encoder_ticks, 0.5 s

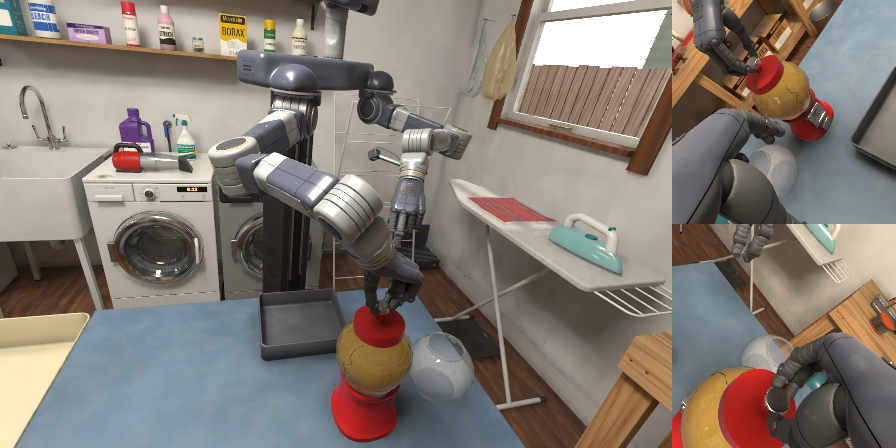R joints 64 80 -75 49 110 -92 -87, 531 -444 1096, 1 0 -100, 32 95 0, 20, tips 13 29 124, 24 66 125, 6 63 125, -10 42 56, -22 41 51. L joints -4 80 -82 83 66 -61 21, 432 -206 1105, 0 0 -100, -38 93 0, 96, tips 15 12 123, 23 -106 124, 6 -106 125, -10 -40 67, -21 -39 59. Torso joints 716. Base. Camera 713 -892 1468, -50 75 -43, 81 58 9
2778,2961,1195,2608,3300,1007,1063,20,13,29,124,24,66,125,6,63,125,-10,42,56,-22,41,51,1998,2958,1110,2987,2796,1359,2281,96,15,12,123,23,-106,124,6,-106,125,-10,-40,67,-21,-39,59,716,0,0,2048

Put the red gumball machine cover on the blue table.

2764,2965,1198,2586,3304,980,1033,5,17,47,118,22,57,122,6,53,121,-11,42,56,-21,41,51,1997,2958,1110,2987,2796,1359,2281,96,15,12,123,23,-106,124,5,-106,125,-10,-40,66,-21,-39,59,716,0,0,2048
